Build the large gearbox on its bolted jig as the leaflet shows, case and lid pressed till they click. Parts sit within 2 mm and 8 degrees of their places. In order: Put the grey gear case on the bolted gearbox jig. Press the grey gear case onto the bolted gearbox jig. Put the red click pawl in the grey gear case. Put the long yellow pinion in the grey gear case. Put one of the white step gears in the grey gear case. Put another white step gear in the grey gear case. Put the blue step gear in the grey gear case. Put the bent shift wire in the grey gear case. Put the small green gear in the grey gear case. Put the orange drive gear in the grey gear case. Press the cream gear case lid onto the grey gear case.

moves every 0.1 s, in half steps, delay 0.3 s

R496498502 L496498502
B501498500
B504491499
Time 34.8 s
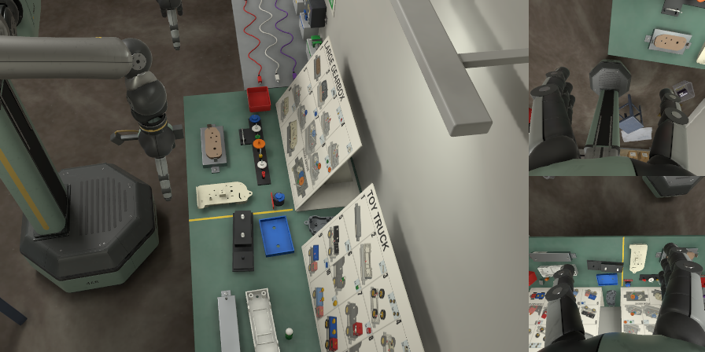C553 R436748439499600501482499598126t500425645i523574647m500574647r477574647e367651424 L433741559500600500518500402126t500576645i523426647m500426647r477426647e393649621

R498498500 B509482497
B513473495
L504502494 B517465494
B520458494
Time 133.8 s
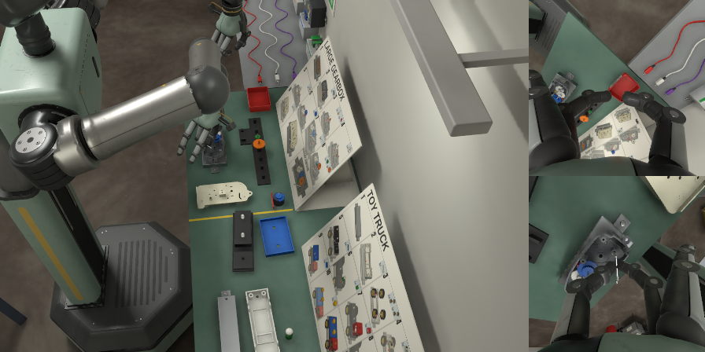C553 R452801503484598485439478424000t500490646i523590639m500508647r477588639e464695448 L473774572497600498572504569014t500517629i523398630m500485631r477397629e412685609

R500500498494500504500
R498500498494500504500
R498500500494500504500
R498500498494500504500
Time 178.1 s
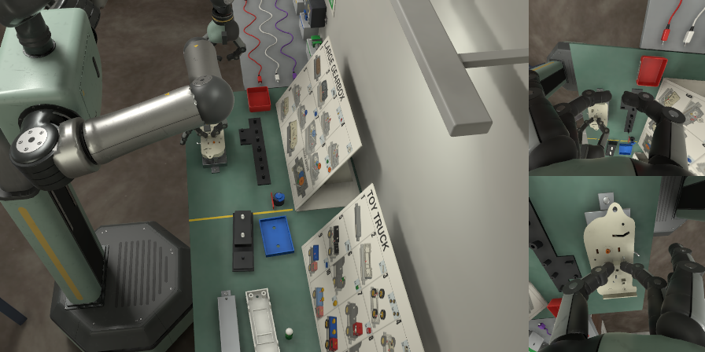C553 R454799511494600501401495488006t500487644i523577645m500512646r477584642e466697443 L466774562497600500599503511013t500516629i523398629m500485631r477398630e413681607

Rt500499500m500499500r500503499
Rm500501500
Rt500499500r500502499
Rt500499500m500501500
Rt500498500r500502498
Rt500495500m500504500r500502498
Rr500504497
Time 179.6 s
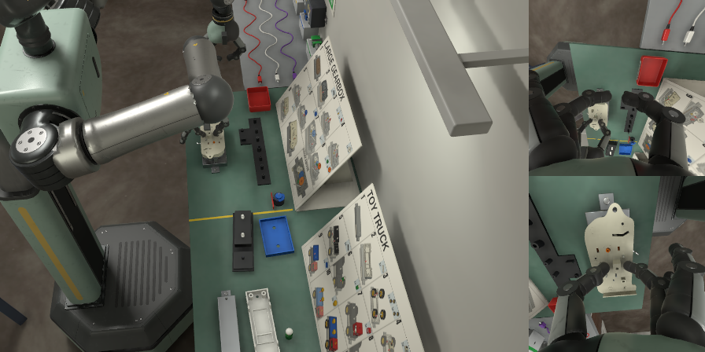C553 R454796511494600501401495488019t500480644i523581644m500517647r477584643e466695442 L466774562497600500599503511013t500516629i523398629m500485631r477398630e413681607

R492448498498492498500i500508494r500505495
R496464498498494498500r500505495e488466504
R496478498i500503498e490474504
Re496490502
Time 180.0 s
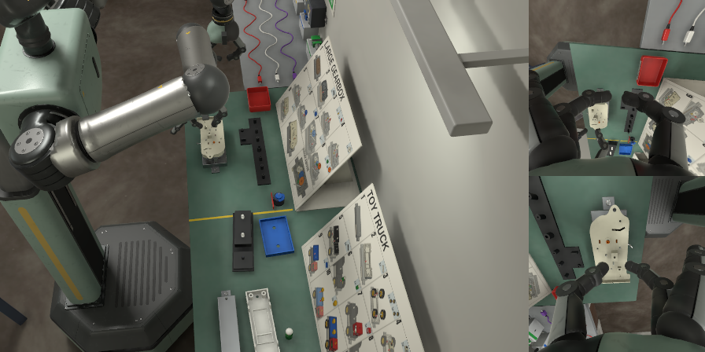C553 R453786511496600500402496483023t500479645i523598633m500520646r477597634e464688442 L466774562497600500599503511013t500516629i523398629m500485631r477398630e413681607

hold
hold
hold
hold
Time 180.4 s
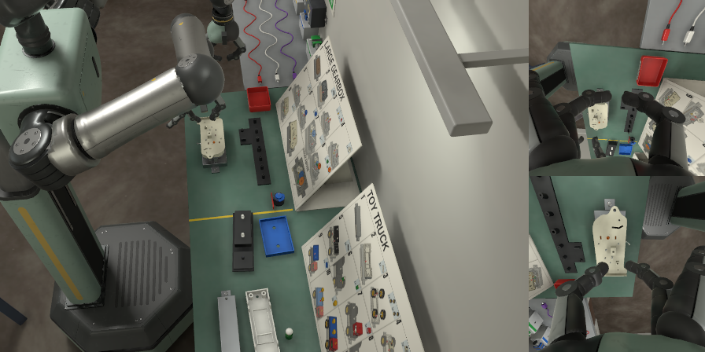C553 R452781511497600499402496480023t500478645i523602630m500520647r477602629e462683442 L466774562497600500599503511013t500516629i523398629m500485631r477398630e413681607

hold
hold
hold
hold
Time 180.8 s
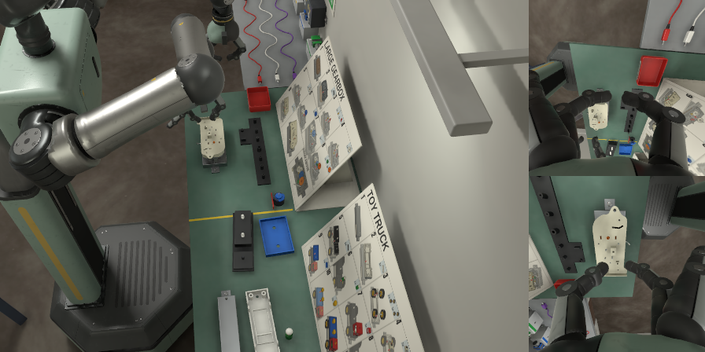C553 R452781511497600499402496480023t500478645i523601630m500520647r477602629e462683442 L466774562497600500599503511013t500516629i523398629m500485631r477398630e413681607

hold
hold
hold
hold
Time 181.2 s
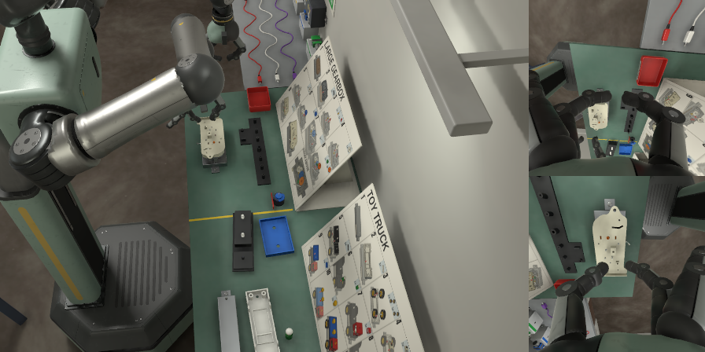C553 R452781511497600499402496480023t500478645i523601630m500520647r477602629e462683442 L466774562497600500599503511013t500516629i523398629m500485631r477398630e413681607

done
